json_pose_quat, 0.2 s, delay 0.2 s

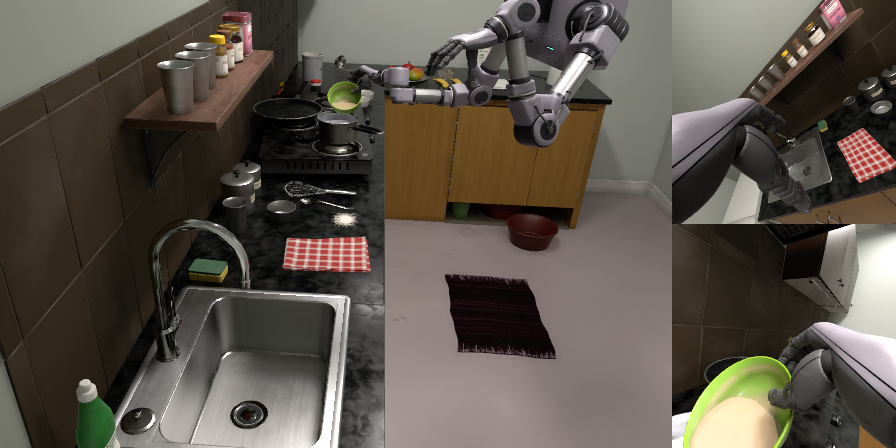R 553 -514 1152, 59 -40 -70, 8 -83 54, 34, tips 15 22 125, 23 71 125, 5 71 125, -13 71 122, -34 74 110. L 524 328 1399, 32 10 -94, -95 12 -30, 96, tips 15 12 123, 26 -105 124, 5 -106 125, -16 -106 122, -40 -102 103. Base. Camera 1143 1675 1762, -21 -85 -47, -97 23 2
{"right": {"position": [0.553, -0.514, 1.152], "rotation": [0.258, 0.914, 0.127, 0.286], "gripper": 0.034, "thumb": [0.015, 0.022, 0.125], "index": [0.023, 0.071, 0.125], "middle": [0.005, 0.071, 0.125], "ring": [-0.013, 0.071, 0.122], "little": [-0.034, 0.074, 0.110]}, "left": {"position": [0.524, 0.328, 1.399], "rotation": [0.154, -0.660, 0.732, -0.069], "gripper": 0.096, "thumb": [0.015, 0.012, 0.123], "index": [0.026, -0.105, 0.124], "middle": [0.005, -0.106, 0.125], "ring": [-0.016, -0.106, 0.122], "little": [-0.040, -0.102, 0.103]}, "base": [0.000, 0.000, 0.000]}

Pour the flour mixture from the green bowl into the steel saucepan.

{"right": {"position": [0.550, -0.517, 1.154], "rotation": [0.290, 0.896, 0.064, 0.331], "gripper": 0.000, "thumb": [0.018, 0.049, 0.117], "index": [0.022, 0.056, 0.121], "middle": [0.005, 0.063, 0.123], "ring": [-0.013, 0.070, 0.122], "little": [-0.033, 0.070, 0.110]}, "left": {"position": [0.525, 0.328, 1.399], "rotation": [0.154, -0.660, 0.732, -0.070]}}
